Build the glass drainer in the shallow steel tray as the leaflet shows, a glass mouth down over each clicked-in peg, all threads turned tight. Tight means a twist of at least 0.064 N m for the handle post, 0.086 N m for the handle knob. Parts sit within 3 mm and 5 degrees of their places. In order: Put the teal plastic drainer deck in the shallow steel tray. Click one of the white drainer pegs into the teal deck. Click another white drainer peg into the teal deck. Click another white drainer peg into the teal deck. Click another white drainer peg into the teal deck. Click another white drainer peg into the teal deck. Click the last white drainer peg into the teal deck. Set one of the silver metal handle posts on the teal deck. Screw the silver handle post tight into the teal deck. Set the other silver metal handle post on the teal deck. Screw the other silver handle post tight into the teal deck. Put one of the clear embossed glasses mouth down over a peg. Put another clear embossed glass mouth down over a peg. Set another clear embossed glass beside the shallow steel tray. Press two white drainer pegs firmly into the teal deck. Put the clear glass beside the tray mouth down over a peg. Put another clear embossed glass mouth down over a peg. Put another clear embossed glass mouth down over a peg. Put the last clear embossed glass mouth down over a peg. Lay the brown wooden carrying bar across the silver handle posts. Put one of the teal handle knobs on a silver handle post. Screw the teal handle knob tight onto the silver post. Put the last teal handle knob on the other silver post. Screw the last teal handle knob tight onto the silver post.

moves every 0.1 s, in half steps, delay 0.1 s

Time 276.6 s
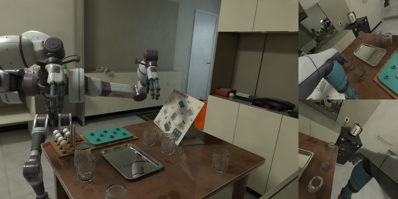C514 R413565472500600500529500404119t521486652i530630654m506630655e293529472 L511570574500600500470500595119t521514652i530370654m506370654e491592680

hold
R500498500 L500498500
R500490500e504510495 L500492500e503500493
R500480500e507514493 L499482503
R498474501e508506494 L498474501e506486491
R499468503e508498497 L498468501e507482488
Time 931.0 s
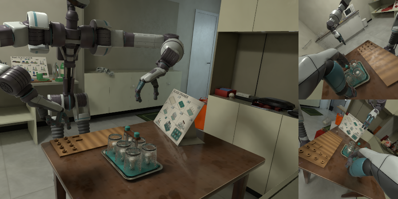C514 R406592464499600499584501554000t544596617i540636650m507550580e281513474 L507566535500600500582500558090t521498653i533387655m509387655e543489657

hold
hold
hold
hold
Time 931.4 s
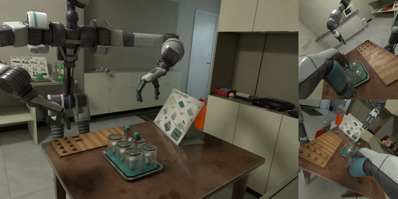C514 R406592464499600499584501554000t544596617i540636650m507550580e281513474 L506566536500600500582500558090t521498653i533387655m509387655e543489657

hold
hold
hold
hold
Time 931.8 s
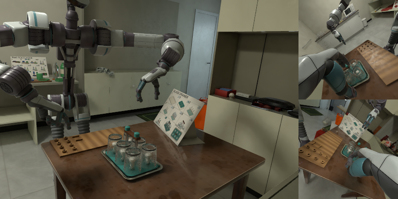C514 R406592464499600499584501554000t544596617i540636650m507550580e281513474 L506566536500600500582500558090t521498653i533387655m509387655e543489657

hold
hold
hold
hold
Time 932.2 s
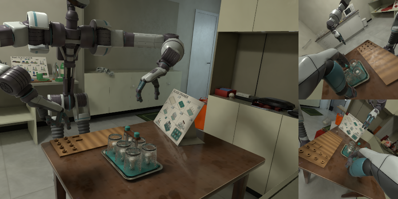C514 R406592464499600499584501554000t544596617i540636650m507550580e281513474 L506566536500600500582500558090t521498653i533387655m509387655e543489657

done
